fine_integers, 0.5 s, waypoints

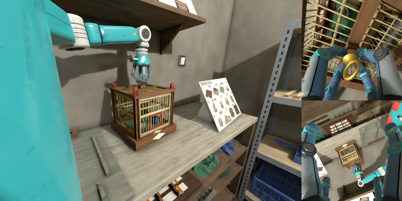R 369 -202 435, -15 62 -77, -39 68 62, 126, tips 0 -73 123, 72 0 123, 0 72 123, -72 0 123. L 446 610 279, -1 2 -100, -95 31 1, 22, tips 0 18 122, 20 0 123, 0 -17 123, -16 0 123. Base. Head 55 16. Camera 130 77 353, 55 79 -28, 82 -57 0
36851,-20237,43482,6756,-28714,-10640,12610,0,-7258,12320,7238,0,12328,0,7241,12326,-7239,0,12327,44610,60960,27867,-18362,25391,309,2165,0,1789,12242,1953,0,12277,0,-1716,12272,-1601,0,12273,0,0,0,9602,2808

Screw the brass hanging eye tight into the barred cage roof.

36827,-20258,43489,6760,-28717,-10643,12610,0,-7253,12323,7235,0,12329,0,7235,12329,-7235,0,12329,44663,60981,27920,-7947,30397,399,665,0,945,11833,436,0,11552,0,-464,11609,-346,0,11608,8,0,-3,9600,2807
